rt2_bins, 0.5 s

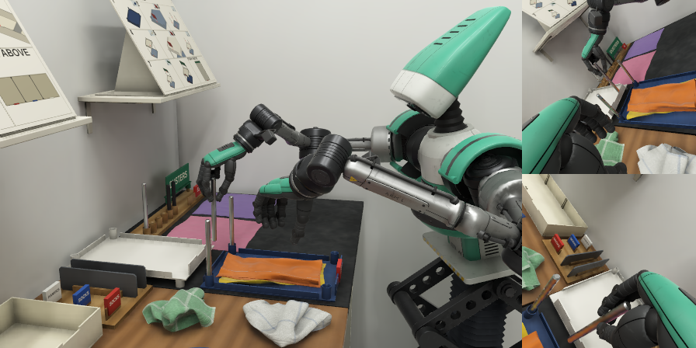R 631 -33 193, 16 2 -99, 96 23 16, 4, tips 15 37 124, 24 57 125, 6 55 125, -10 43 58, -22 41 52. L 489 278 220, 10 -24 -97, -42 87 -26, 41, tips 15 -19 124, 21 -75 125, 4 -75 125, -13 -75 122, -28 -77 110. Base. Camera 582 1177 556, -5 -97 -25, -100 5 0

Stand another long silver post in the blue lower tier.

0 62 181 127 128 128 191 255 128 128 128 128 128 128 128 128 128 128 128 128 128 128 128 133 133 130 128 128 117 145 128 128 128 128 128 128 128 128 128 128 128 128 128 128 128 128 128 128
